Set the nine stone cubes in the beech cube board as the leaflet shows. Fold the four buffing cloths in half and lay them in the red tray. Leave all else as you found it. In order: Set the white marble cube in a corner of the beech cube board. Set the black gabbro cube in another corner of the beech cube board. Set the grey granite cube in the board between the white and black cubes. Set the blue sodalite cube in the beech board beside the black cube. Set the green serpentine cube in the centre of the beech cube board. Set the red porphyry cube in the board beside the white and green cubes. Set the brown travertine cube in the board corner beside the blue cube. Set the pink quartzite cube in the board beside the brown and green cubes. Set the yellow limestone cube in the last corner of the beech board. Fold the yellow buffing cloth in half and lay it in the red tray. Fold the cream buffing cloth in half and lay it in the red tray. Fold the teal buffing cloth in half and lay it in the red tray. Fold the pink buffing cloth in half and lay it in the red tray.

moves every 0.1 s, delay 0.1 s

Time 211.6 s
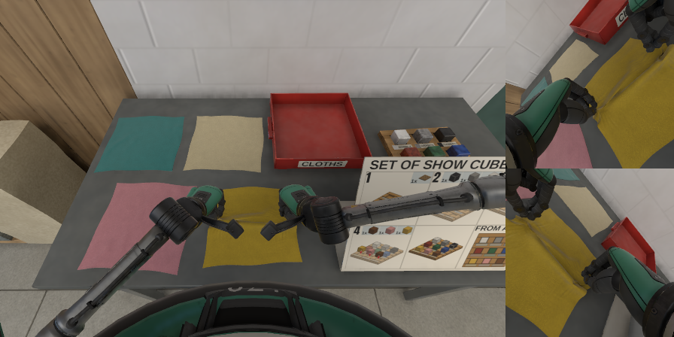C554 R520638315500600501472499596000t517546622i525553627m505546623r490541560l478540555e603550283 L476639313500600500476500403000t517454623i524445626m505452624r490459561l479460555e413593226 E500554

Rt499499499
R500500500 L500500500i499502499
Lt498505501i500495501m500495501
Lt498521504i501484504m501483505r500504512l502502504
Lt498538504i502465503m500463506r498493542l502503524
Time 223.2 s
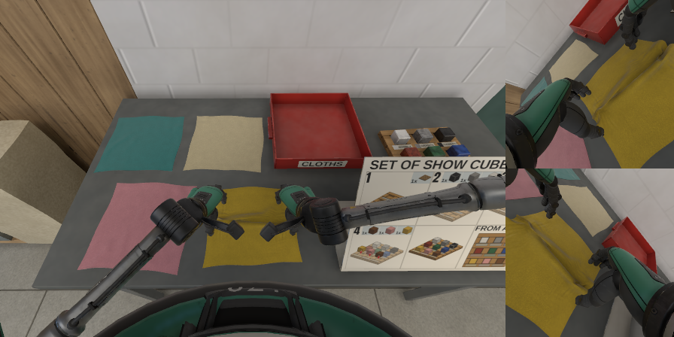C554 R520639314500600501472499596074t515503625i521590625m504595625r488596622l472597606e603550283 L476640313500600501476501403075t515496625i521407626m504405625r488404622l473404606e413593226 E500554

R499504499t500507500i500495500m500488500r500488500l500493503 L501503499501501500500i500511500m500512500r500511500l500508502
R499503499501501501500t500503500m501500500r500491500l500490501 L501503500t500494500i500510500m500506500r500510500l500509501
R499503499t500509499i500496500m501500500r500495500 L501504500i500504500m500505500r500504500l500507501
R499504499t500501500i500498500m500497500l500501500 L502503500501500500500i500502500m500503500r500503500
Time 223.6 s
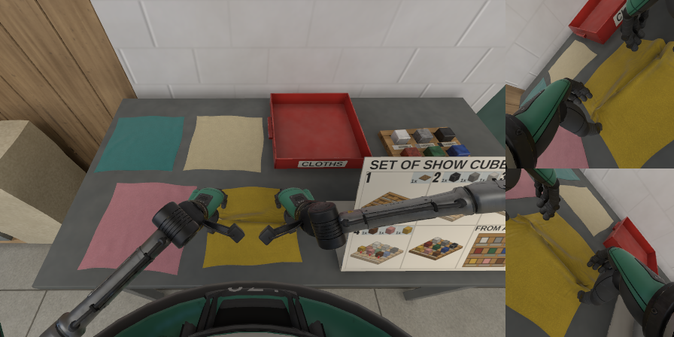C554 R519640314499600502473498596057t515511624i521583625m504584625r488583622l473587610e602552283 L477641313500600501475501403057t515489625i521417626m504416625r488416622l472414609e413593225 E500554

R498504499t500505500i500496500m500496500l500499500 L502503500t500496500i500503500
R498503499t501515498i500491499m500493499l500498500 L501503500501500500500t500500499i500501500
R499503499501500500500t500498500i500501500m500498500l500499499 L501503500t500493499i500504499m500503499
R499503499i500503500l500500499 L501503499t500501500i500499500m500501500
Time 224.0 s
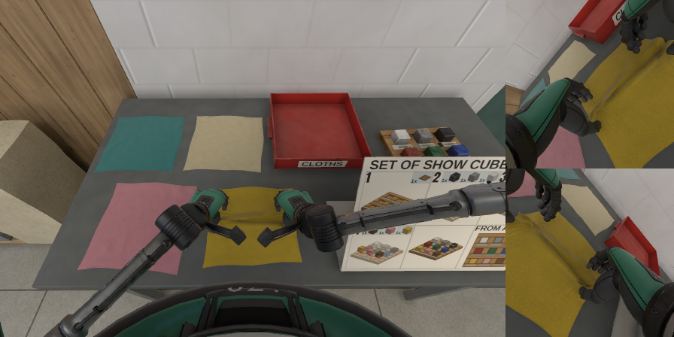C554 R519642314499600503473497596040t516523624i521575625m504580625r488581622l473583610e601553283 L477643313500600503475503403051t515486624i521420626m504419625r488419622l472417610e413593225 E500554

R499503499 L501502499501500499500i500499500
R500503500l500499500 L500503500m500499500
R500504500t500499500 L499505500500500500500
R500505500 L500506500
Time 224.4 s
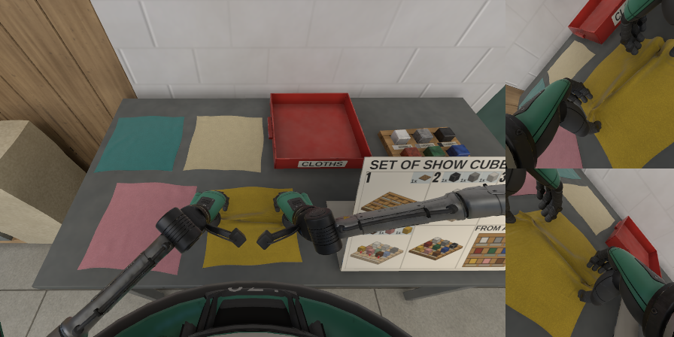C554 R519644314499600503473496596052t515513624i521580625m504580625r488581622l473583609e601554283 L478645313501600504475504403051t515486624i521420625m504420625r488419622l472417610e414593224 E500554

R500505500 L501505500
R500506500 L500505500
R500505500 L500505500
R500503500 L500503500
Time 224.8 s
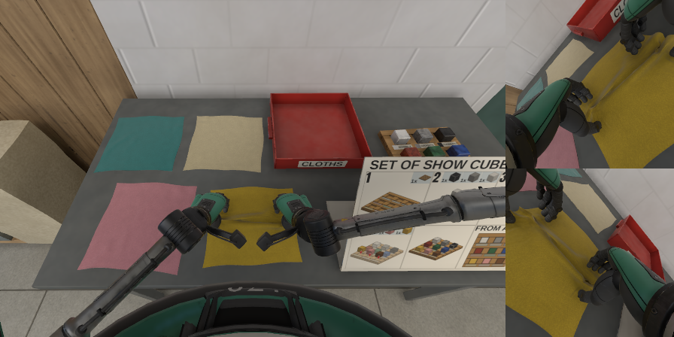C554 R518646314499600503473497596052t515513624i521580625m504580625r488581622l472583609e600556283 L478647313501600503475504403051t515486624i521420625m504420625r488419622l472417610e414594224 E500554

hold
hold
Rt500506500i500495500m500495500r500494500l500493500 Lt500494500i500506500m500505500r500506500l500504500
Rt500511500i500489500m500489500r500489500l500488500 Lt500489500i500511500m500511500r500511500l500510500
Rt500512500i500488500m500488500r500488500l500489500 Lt500488500i500512500m500511500r500512500l500510500
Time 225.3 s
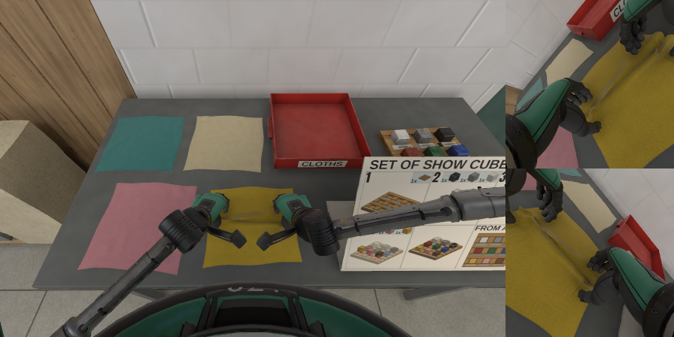C554 R518646314499600503473497596051t515513624i521579625m504579625r488580622l472581609e600556283 L478647313501600503475503403050t515486624i521421625m504421625r488420622l472418610e414594224 E500554

Rt501503500i500499500m499500500r500495500l500496500 Lt501495499i500501500m500499500r500505500l500505500
Rt502516498i500496499m500499499r500496500l500497500 Lt502483497i500506499m500502500r500504500l500505500
Rt503527494i500490497m500496498r500497500l500497500 Lt503473493i500511497m500506498r500503500l500505500
Rt503533491i500486497m500492498 Lt503470491i500515496m500509498
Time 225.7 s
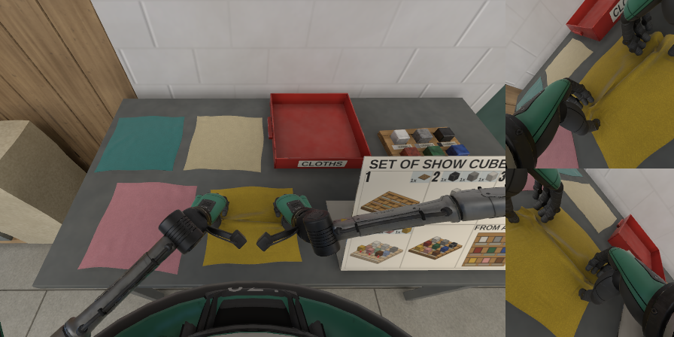C554 R518646313499600503473497596040t514516625i521571625m504572625r488570622l472571609e600556283 L478647313501600503475503403036t515479624i521430625m504427625r488431622l472428610e414594225 E500554

Rt502524492i500488497m500492498r500496500l500496500 Lt502479493i500511497m500508498r500504500l500504500
Rt501511496i500492498m500493499r500495500l500495500 Lt500492498m500505499r500505500l500505500
R500499499t500502500i500495499r500494500l500495500 Lt500501502i500503500m500502500r500505500l501505500
Rt499497502i500497500m500498501r500495500l500496500 Lt499505503i500502500m500500501r500505500l501505500
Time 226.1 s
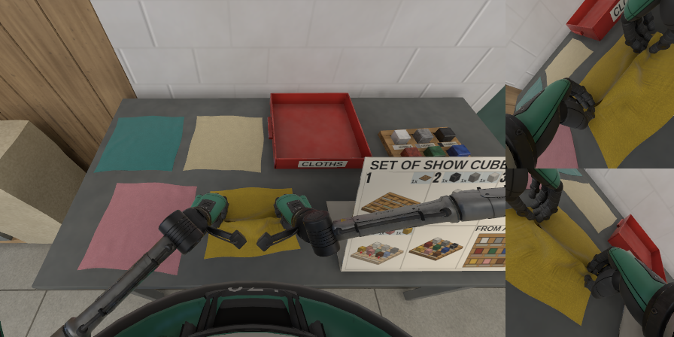C555 R518647313499600503473497596001t517545618i521559623m504562623r488564622l472566609e600556283 L478648313501600503475503403000t517454618i521441623m504438623r488436622l472434610e414594224 E500554

Rt499494503i500498500r500496500l500496500 Lt499507504i500501501r500504500
Rt499493504i500500501r500497500 Lt499508503m500500501l500503500
Rt499494503m500500501r500497500l501497500 Lt499506502i500499501r500502499
Rt499495502 Lt500504501m500501501r500502500l500503500
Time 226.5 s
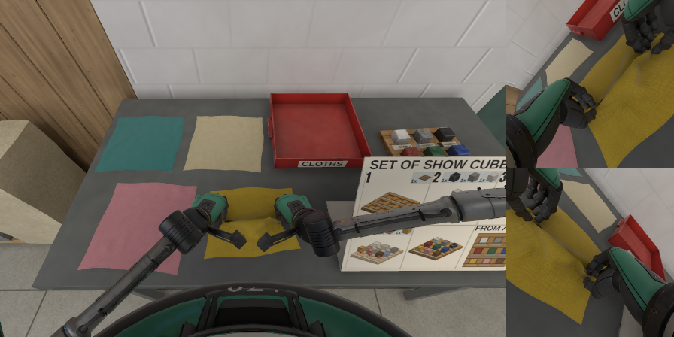C554 R518647313499600503473497596005t516539621i521558623m504561624r488559622l472561609e600556283 L478647313501600503475504403005t516460622i521442624m504438624r488441622l473439610e414594224 E500554

Rr500498500l500498500 Lt500503501r500502500
Rt500496501l500498500 Lt500503501i500499501
Rt500496501i500501501
Lr500501500
Rt500496501r500499500
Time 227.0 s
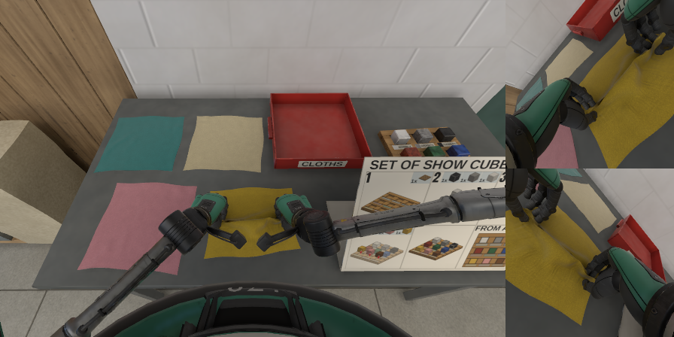C554 R518647314499600503473497596009t515536623i521559625m504561625r488556622l472557609e600556283 L478647313501600503475504403010t515465623i521442625m504439625r488444622l473442610e414594224 E500554

Ll500501500
Rt500499501i500499500m500499501 Lt500499500i500501500m500501500
Rt501508498i499495499m500497500 Lt501491497i500505498m500503499
Rt502517494i499490496m500494498l500499500 Lt502482493i499510496m500506498r500501500
Rt503524490i499487495m500492497r500498500l500498500 Lt503477490i499512495m500507497
Lt502481492
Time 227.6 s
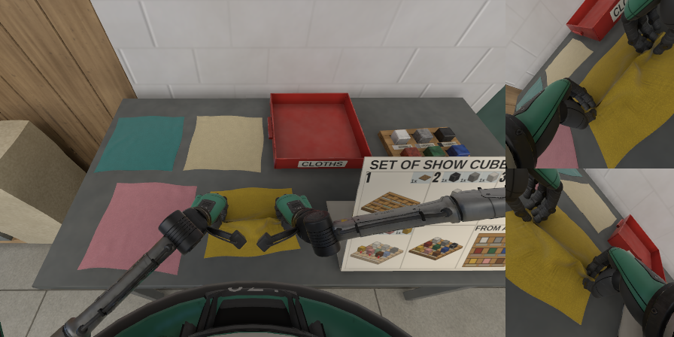C554 R519647313499600503473497596001t516540622i520555624m504558625r488555622l472557609e600556283 L478647313501600503475504403001t516459622i521444624m504442624r488445622l473443610e414594224 E500554

Rm501495498 Ll500501500
Rt502519491i500487495m501495498r500498500l500499500 Lt502481492i499512496m501505499r500501500
Ri500486495l500498500 Lt502481491i499513495r500502500l500502500
Li500514495m501506498
Rm500495498 Lt503480491m500506498r500502500l500502500
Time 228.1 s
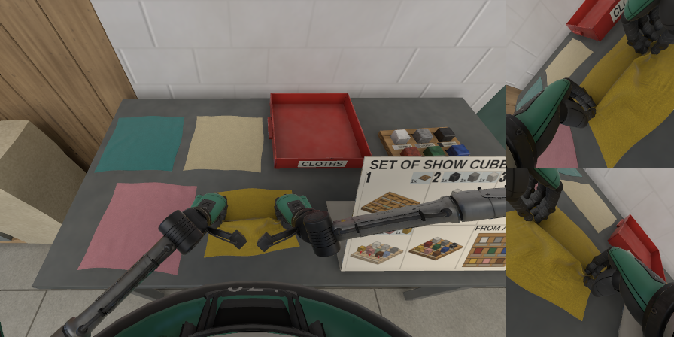C554 R519647314499600503473496596000t516543621i521556625m504555624r488553622l472555609e600556283 L478647313501600503475504403000t516457622i520443625m504443624r488446622l472444610e414594224 E500554

Rt502519491r500499500
Ri498486494 Li498514495m500506498
Rm500495498l500499500 Lt502479490i498515494m500506497r500501500l500501500
Lm501507497
Lr500501500
Ri498485494
Rm501495498
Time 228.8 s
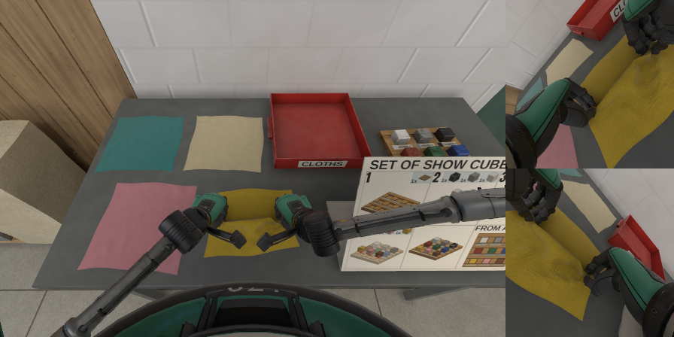C554 R518647314499600503473496596000t516543621i522556625m504554624r488551622l472553609e600556283 L478647313501600504475504403000t516457622i522444625m505445624r488449622l472447610e414594224 E500554

hold
R500499500t502520491 L500499500
R500497500r500499500 L500498500
R500496500 L500496500
R500494500i499484494m500494498 L500494500
R500492500l500499500e501494502 L500492500
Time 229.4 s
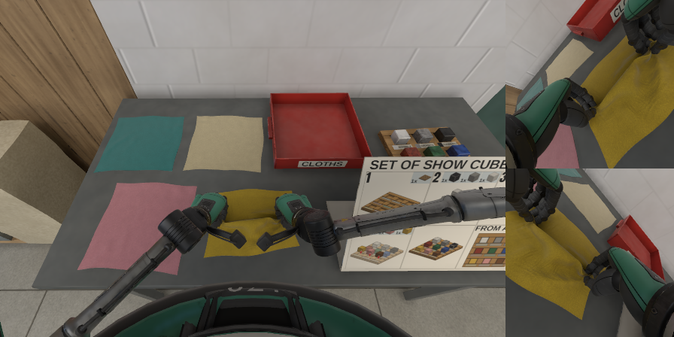C554 R518646313499600503473497596000t516543622i521556625m505554624r488551622l472553609e600556283 L478646313501600503475504403000t516457622i522444625m505445624r488449622l472447610e414594224 E500554

R500491500t502520491e501494502 L500491500
R500491500t502521490m500494497r500499500e502495501 L500490500
R500491501i497484493e502495501 L500491500
R500494500 L500494500
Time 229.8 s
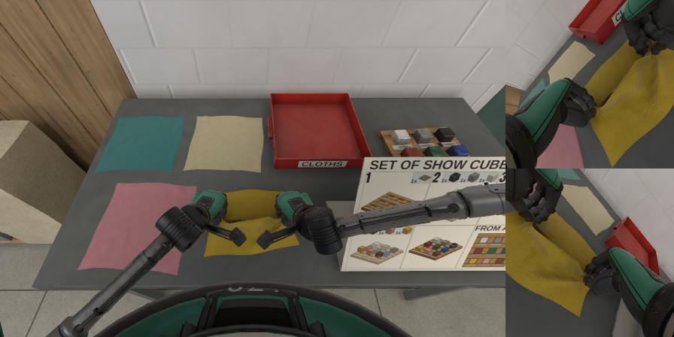C554 R519642313499600503473496596000t516543622i523556626m504554624r488550622l472552609e601553283 L478643313501600504475504403000t516457622i522444625m505445624r488449622l472447610e414593224 E500554

Rm501494497
Rl500499500
hold
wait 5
R500495500 L500495500
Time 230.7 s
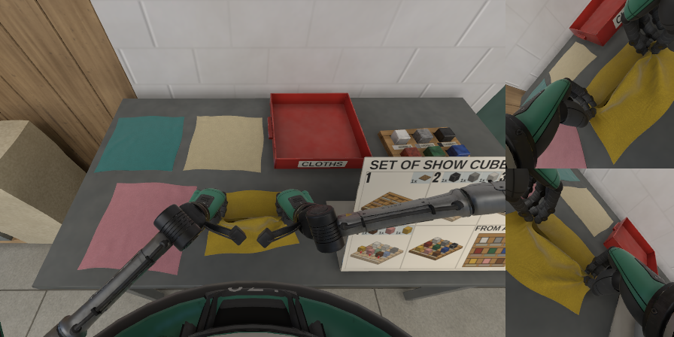C554 R519641313499600503473497596000t516543622i521556626m504553624r488549622l472551609e601552283 L478641313501600503475504403000t516457622i522444625m505445624r488449622l472447610e413593224 E500554

R500491500 L500491500
R500488501500501500500 L500488500
R500486501 L500485501500501501500
R500485501500500499500 L500484501
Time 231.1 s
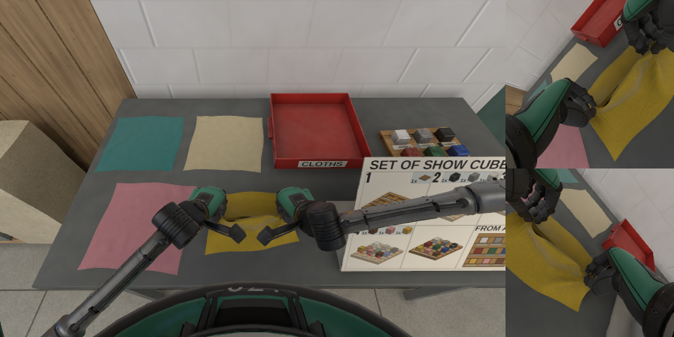C554 R518638313499600503473496596000t516543622i521556626m504553624r488549622l472551609e602551283 L478639313501600503475504403000t516457622i522444625m505445624r488449622l472447610e413593225 E500554

R500484501 L500484501
R500484502 L500485502
R500485502 L500484502
R500485503501501500500e502491502 L500485502501500500500
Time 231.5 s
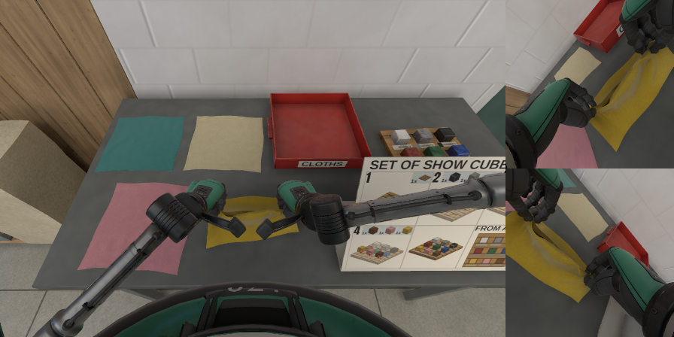C554 R518631314500600504474496596000t516543622i521556626m504553624r488549622l472551609e604548283 L478631314500600504474504403000t516457622i522444625m505445624r488449622l472447610e413593227 E500554

R499485503 L500485503
R500486504501500500500 L500485505501500500500
R500486505 L500484505501500500500
R500485506502500500500 L500485505502500500500
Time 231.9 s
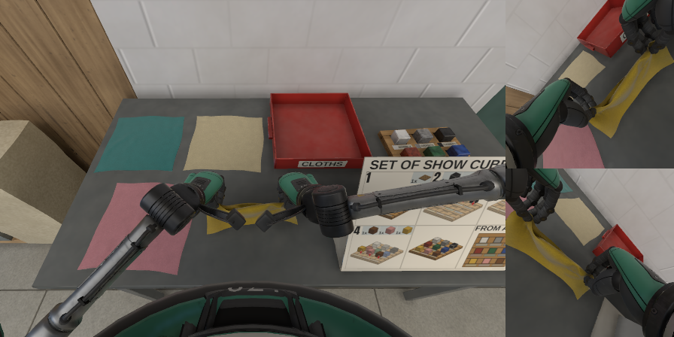C554 R518625315500600505474495597000t516543622i521556626m504553624r488549622l472551609e605545283 L478626315500600505474505403000t516457622i522444625m505445624r488449622l472447610e413594229 E500554

R500486507 L500486506
R500487507502500500500 L500486507502500500500
R500487507502500500500 L500487508502500500500
R500487508503500500500 L500488508503500500500
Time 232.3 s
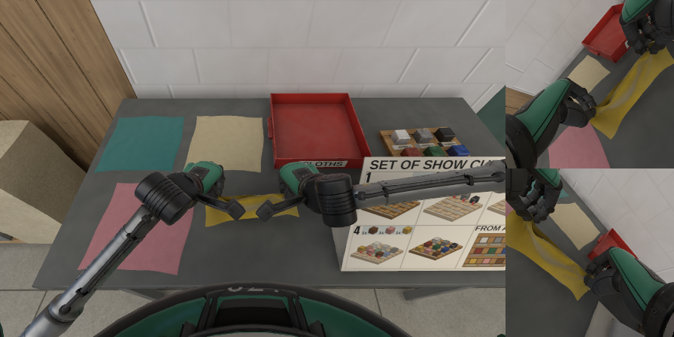C554 R518619318500600507474493596000t516543622i521556626m504553624r488549622l472551609e606542283 L478619318500600507474507404000t516457622i522444625m505445624r488449622l472447610e414594231 E500554

R500488509503500500500 L500488509503500500500
R500489510503500500500 L500488510503500500500
R500490510503500500500e499492503 L500489510
R500492509e499493503 L500491508502500500500
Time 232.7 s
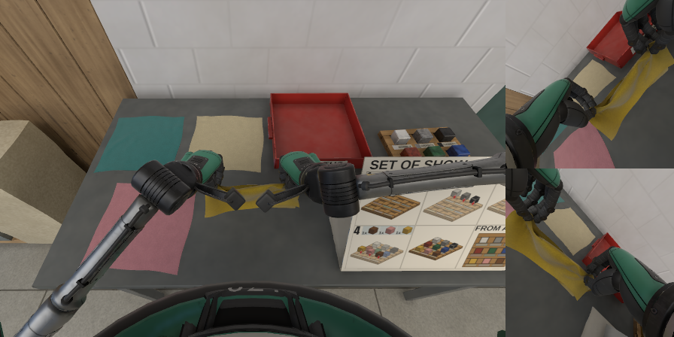C554 R518613322500599512474489596000t516543622i521556626m504553624r488549622l472551609e606541283 L478613322500599512474512404000t516457622i522444625m505445624r488449622l472447610e415594235 E500554

R499494506501500500500 L500494506
R500497503 L500497503501500500500
L500499501
hold
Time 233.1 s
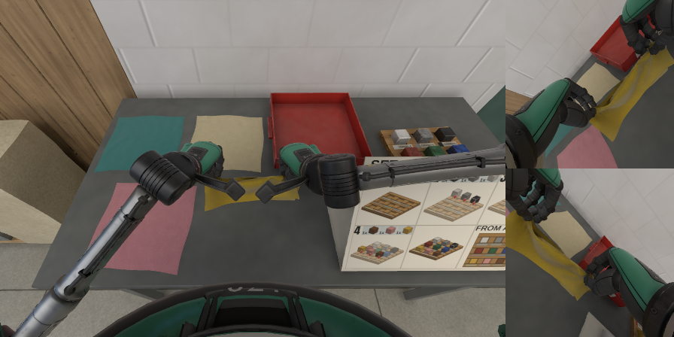C555 R518610325500599514474487596000t516543622i521556626m504553624r488549622l472551609e606538283 L478610325500599514474513404000t516457622i522444625m505445625r488449622l472447610e415595237 E500554

hold
hold
hold
hold
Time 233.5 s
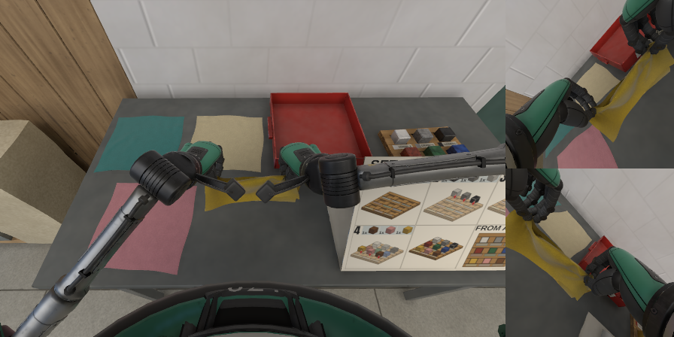C554 R519610325500599514474487596000t516543622i521556626m504553624r488549622l472551609e606538283 L478610325500599514474514404000t516457622i522444625m505445625r488449622l472447610e415595237 E500554

hold
hold
hold
hold
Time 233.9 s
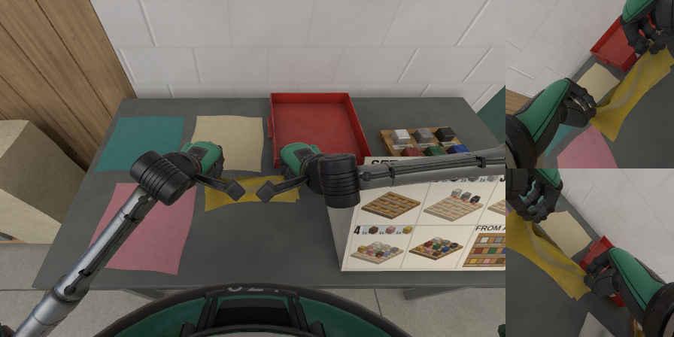C554 R519610325500599514474487596000t516543622i521556626m504553624r488549622l472551609e606538283 L478610325500599514474514404000t516457622i522444625m505445624r488449622l472447610e415595237 E500554

hold
hold
hold
hold
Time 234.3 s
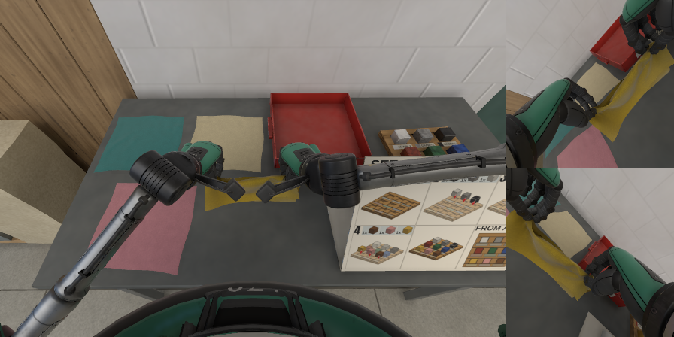C554 R519610325500599514474487596000t516543622i521556626m504553624r488549622l472551609e606538283 L478610325500599514474514404000t516457622i522444625m505445625r488449622l472447610e415595237 E500554

hold
R498504495 L499504495
R497508490499500500500 L498508490499500500500
R497512486498500500500 L497512487498500500500
R497515486498499500500 L497515486498500500500
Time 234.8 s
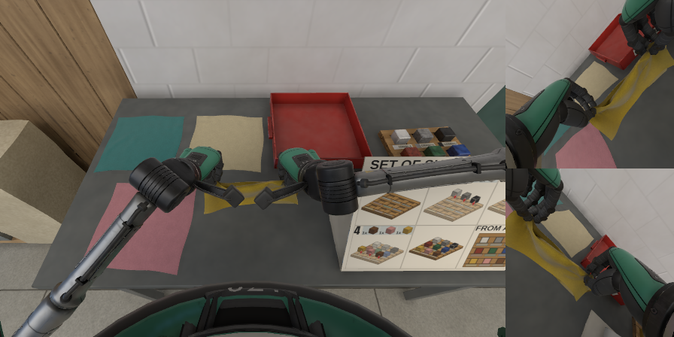C555 R518613322500599513474488596000t516543622i521556626m504553624r488549622l472551609e606540284 L477613322500599513474513404000t516457622i522444625m505445625r488449622l472447610e414594235 E500554

R497517487498499500500 L497516488498500500500
R498516490498500500500 L497517491497500500500
R498516493498500500500 L498517494
R498517496498500500500e494505504 L499517496498500500500
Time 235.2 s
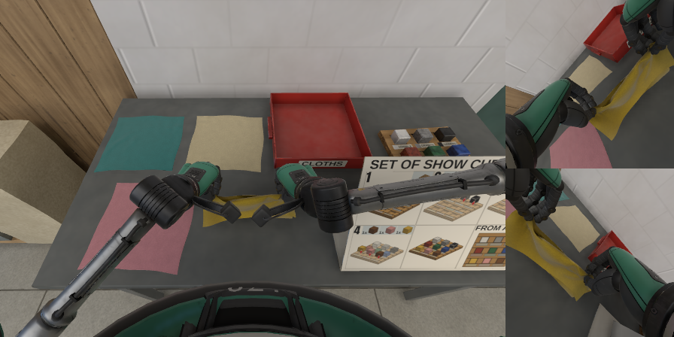C554 R517619318500599510474490596000t516543622i521556626m504553624r488549622l472551609e604544284 L476619318500600510474509404000t516457622i522444625m505445624r488449622l472447610e412593229 E500554

R499517499497500500500 L499517498497500500500
R500516502497500500500 L499517501497500500500
R500517505497500500500 L500517505497500500500
R501518508497500500500 L500516509
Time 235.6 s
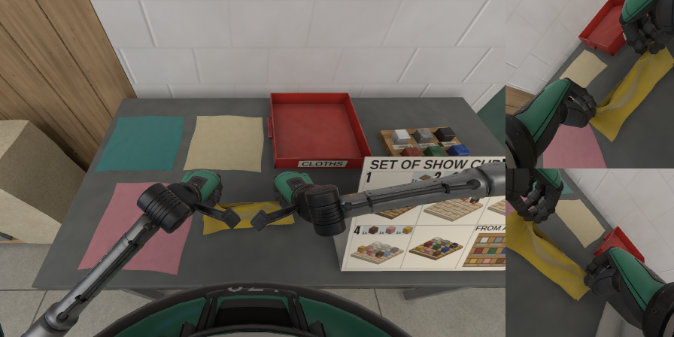C554 R516628317500600506473495596000t516543622i521556626m504553624r488549622l472551609e602546285 L476628317500600505474505403000t516457622i522444625m505445624r488449622l472447610e412593228 E500554

R501517511498500500500 L500516511498500500500
R500516512498500500500 L500517512497500500500e503501512
R500516512 L500516512
R500516512499500500500 L500515512499500500500
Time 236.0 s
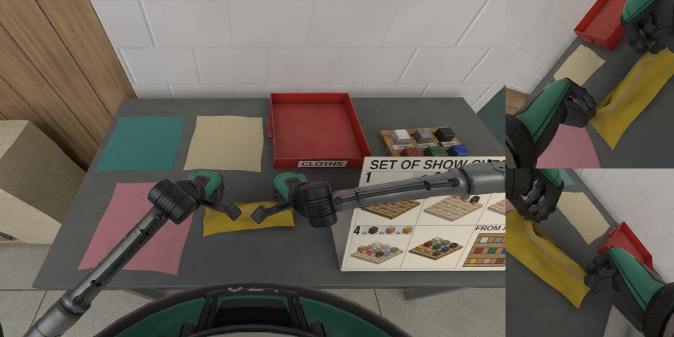C554 R516635322500600502474498596000t516543622i521556626m504553624r488549622l472551609e600549286 L475636322500600501474501403000t516457622i522444625m505445624r488449622l472447610e414594232 E500554

R500515511 L500515511
R500514511499500500500 L500514512499500500500
R500511510e493501505 L500511510
R500507507 L500507507
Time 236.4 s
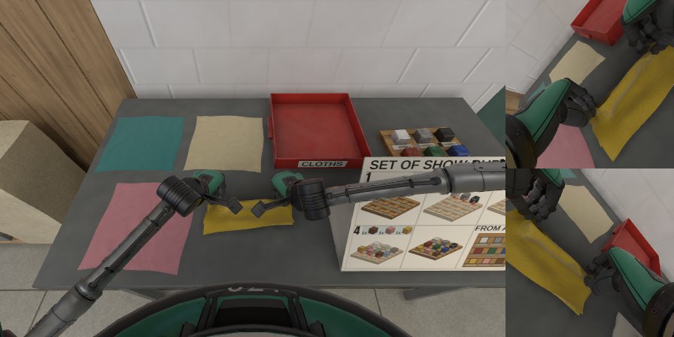C554 R516642327500600500474500596000t516543622i521556626m504553624r488549622l472551609e597552288 L476642327500600500474500403000t516457622i522444625m505445624r488449622l472447610e416595236 E500554

R500503504 L500504503
hold
hold
hold
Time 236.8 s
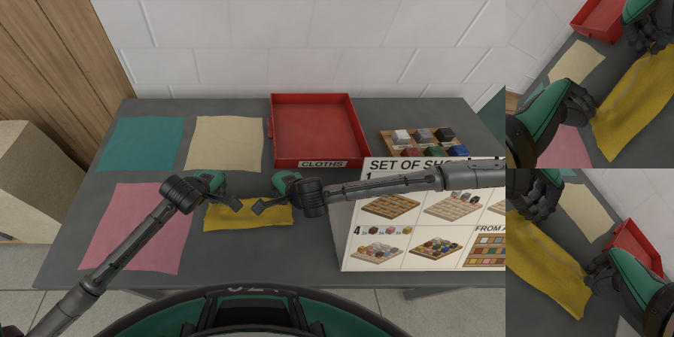C554 R516644328500600500474500596000t516543622i521556626m504553624r488549622l472551609e595552288 L476644328500600500474500403000t516457622i522444625m505445624r488449622l472447610e417595237 E500554

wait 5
Lt502479490m500506497
Rt502514494i499488495m500497498r500503500l500503500 Lt501486494i498511496m500503498r500497500l500498500
Rt500500499i499499498m500505500r500508500l499509501 Lt500500499i499501499m500497500r500491500l500494500
Rt500488502i500507500m500510501r500513500l500513500 Lt499512502i499493500m500492501r500487500l500489500
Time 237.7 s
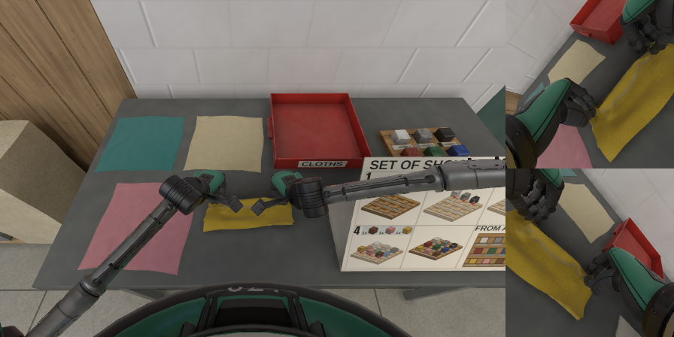C554 R516643328500600500474500596000t516543622i521556626m504553624r488550622l472551609e595552289 L476644328500600500474500403000t516457622i522444625m504445624r488449622l472447610e417595237 E500554

Rt499485503i500508500m500510501r500509500 Lt499514502i500492500m500491501l500492500
Rt500486503i500508501m500507501r500508500l500507500 Lt499513503i500492501r500494500l501493500
Rt500494501i500503500l501504500 Lt500505501i500497500l500496500
Rt500499500 Lt500501500
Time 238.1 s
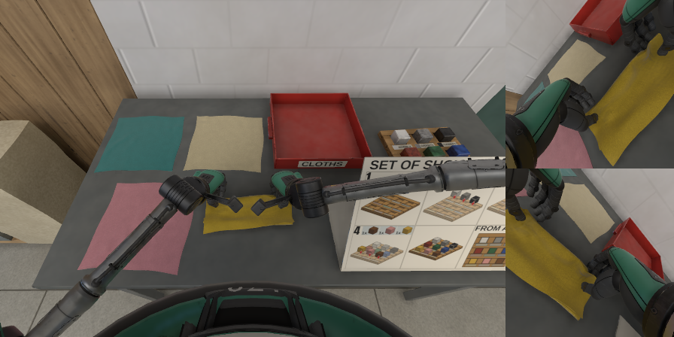C554 R516643328500600500474500596020t515529625i521565626m504564625r488563622l472565609e595552289 L476644328500600500474500403020t515471625i521436625m504435625r488436622l473435610e417595237 E500554

Rm500499500
Rm500499500 Lm500501500
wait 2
R500492498t500495500i500505500m500505500r500505500l500506500 L499492497t500506500i500495500m500494500r500494500l500494500
R500485497501500500500t500490500i500511500m500511500r500511500l500511500 L499484494501499499500t500511500i500489500m500489500r500489500l501489500
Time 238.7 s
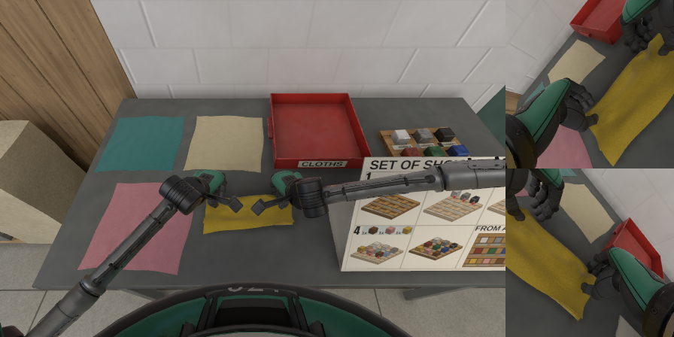C554 R516643328500600500474500596020t515529624i521564625m504564625r488565622l473566609e595552289 L476644328500600500474500403019t515470624i521436625m504436625r488435622l472434610e417595237 E500554

R501482494502500500500t500486500i500514500m500514500r500511500l500514500 L499482490503499499500t500514500i500486500m500486500r500489500l500487500
R501482491502500500500r500510500 L499484487503500499500r500490500l500490499
R501488489 L499490483
R501496487m500502500 L498497481r500497500
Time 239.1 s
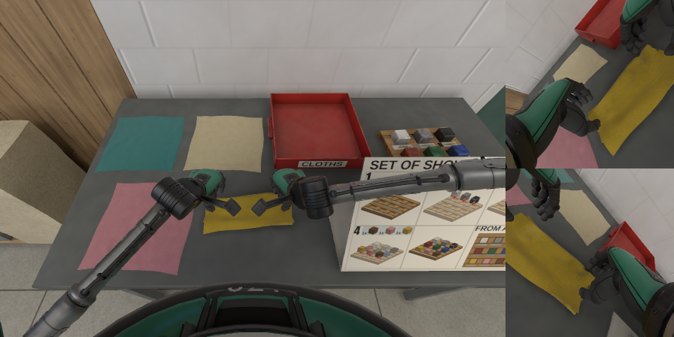C554 R516636326500600503474497596046t515516625i521578625m504578625r488577622l473580609e598549287 L475637324501600503475503403046t515484624i521422625m504422625r488423622l472420610e414594233 E500554

R502500483 L498500479
R502500480e506501495 L498500476
R503500476e506501495 L498500473
R502499474e506502494 L498500472
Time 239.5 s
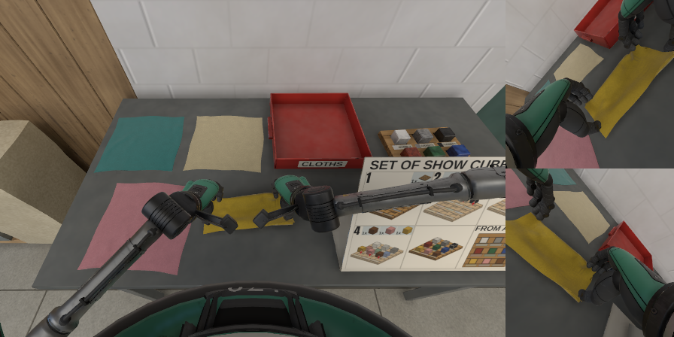C554 R517635320500600503473497596050t515514624i521579625m504579625r488580622l473581609e601550285 L474636316501600503475504403050t515486624i521421625m504421625r488420622l472418609e411592225 E500554

R502499478e505503494 L499500476
R502500485500500500500e504502495 L499500483
R501501492e502501498 L499501491
hold
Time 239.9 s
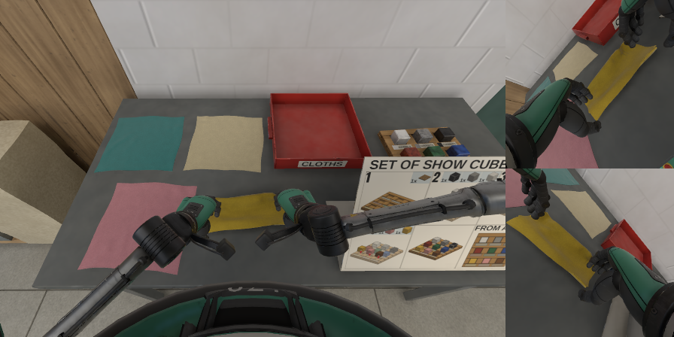C554 R518635310500600503473497596050t515514624i521579625m504579625r488580622l473581609e603551283 L474636305502600503475504403050t515486624i521421625m504421625r488420622l472418609e408589217 E500554

hold
hold
L500499500
hold
